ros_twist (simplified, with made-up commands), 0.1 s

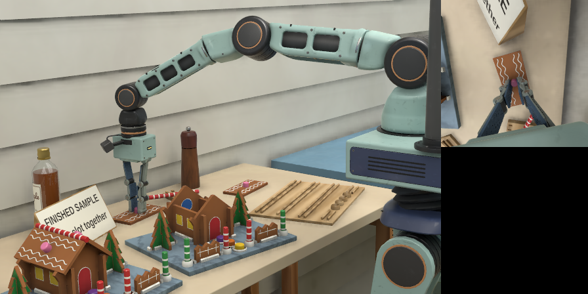R 685 187 31, 0 0 -100, 99 11 0, 16. Base. Camera -553 1362 549, 62 -76 -22, -78 -63 -3

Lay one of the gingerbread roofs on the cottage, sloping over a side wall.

twist: {linear: {x: -0.005, y: 0.003, z: 0.098}, angular: {x: 0.00, y: 0.00, z: 0.00}}
gripper: {position: 0.012}
cmd_vel: {linear: {x: 0.000, y: 0.000}, angular: {z: 0.00}}
